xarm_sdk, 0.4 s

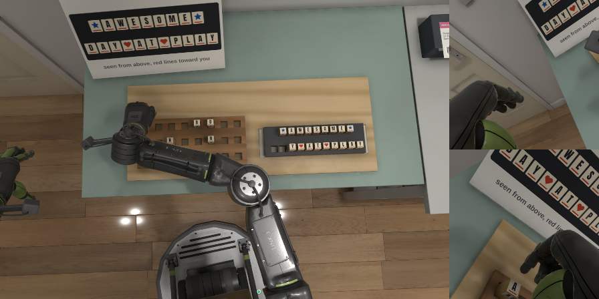R 605 70 77, 0 0 -100, 99 -17 0, 20, tips 15 22 124, 15 71 126, 6 44 74, -10 40 66, -22 39 59. L 481 314 244, 0 0 -100, -100 0 0, 96, tips 15 12 123, 21 -106 124, 4 -106 125, -13 -107 122, -28 -104 102. Base. Camera 329 -125 1060, 15 -3 -99, -20 -98 -1
right.set_servo_cartesian([604.9, 70.4, 76.6, 180.0, 0.3, 80.4])
right.set_gripper_position(177)
right.move_thumb(15.1, 22.4, 123.9)
right.move_index(15.0, 71.3, 125.7)
right.move_middle(6.3, 43.6, 73.9)
right.move_ring(-10.1, 40.0, 65.9)
right.move_little(-21.6, 38.9, 59.4)
left.set_servo_cartesian([480.9, 313.8, 243.5, 179.9, -0.1, -90.0])
left.set_gripper_position(850)
left.move_thumb(15.1, 12.0, 123.1)
left.move_index(21.1, -105.6, 124.2)
left.move_middle(4.0, -106.2, 125.3)
left.move_ring(-12.5, -106.9, 121.5)
left.move_little(-28.1, -104.4, 102.2)
base.move(0.0, 0.0, 0.0)

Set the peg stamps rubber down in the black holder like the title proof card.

right.set_servo_cartesian([604.6, 70.5, 64.4, 180.0, 0.2, 80.4])
right.set_gripper_position(117)
right.move_thumb(15.1, 26.4, 124.9)
right.move_index(15.0, 65.3, 125.7)
right.move_middle(6.2, 43.7, 74.2)
right.move_little(-21.5, 39.2, 59.3)
left.set_servo_cartesian([480.9, 313.8, 243.5, 179.9, 0.0, -90.0])
